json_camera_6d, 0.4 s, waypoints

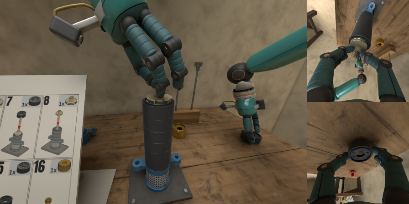R 369 123 383, 30 95 12, 70 -30 64, 56, tips 0 -29 148, 12 40 150, -12 49 147. L 11 -30 180, 50 79 35, -42 -13 90, 18, tips 0 11 145, 12 -15 144, -12 -33 146. Base. Head -10 20. Camera 281, 0 -94 -35
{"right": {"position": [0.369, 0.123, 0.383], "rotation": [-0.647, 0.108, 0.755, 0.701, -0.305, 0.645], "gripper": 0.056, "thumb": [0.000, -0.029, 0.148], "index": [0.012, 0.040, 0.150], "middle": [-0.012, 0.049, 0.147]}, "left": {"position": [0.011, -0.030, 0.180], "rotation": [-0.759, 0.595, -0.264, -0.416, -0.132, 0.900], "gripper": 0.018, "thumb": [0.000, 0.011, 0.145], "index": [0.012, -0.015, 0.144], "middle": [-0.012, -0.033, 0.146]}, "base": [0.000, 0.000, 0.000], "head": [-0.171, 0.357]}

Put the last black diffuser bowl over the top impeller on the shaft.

{"right": {"position": [0.332, 0.059, 0.343], "rotation": [-0.558, 0.074, 0.827, 0.787, -0.268, 0.555], "gripper": 0.041, "thumb": [0.000, -0.021, 0.146], "index": [0.012, 0.028, 0.149], "middle": [-0.012, 0.049, 0.147]}, "left": {"position": [0.012, -0.031, 0.179], "rotation": [-0.760, 0.595, -0.262, -0.415, -0.133, 0.900], "gripper": 0.027, "thumb": [0.000, 0.017, 0.145], "index": [0.012, -0.020, 0.144], "middle": [-0.012, -0.038, 0.146]}, "base": [0.000, 0.000, 0.000], "head": [-0.169, 0.358]}
